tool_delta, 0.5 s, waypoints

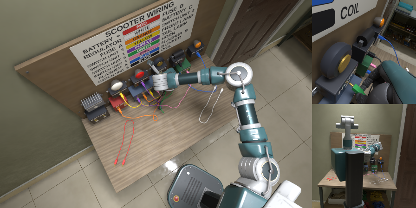R 43 946 503, -25 94 24, 79 6 61, 0, tips 17 38 124, 16 57 125, 6 45 62, -10 43 56, -22 42 51. Base. Camera 1127, 0 94 34, 100 0 0

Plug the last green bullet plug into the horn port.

R500500500t501510497i502490496m500500500r500499500l500500500 B500500500
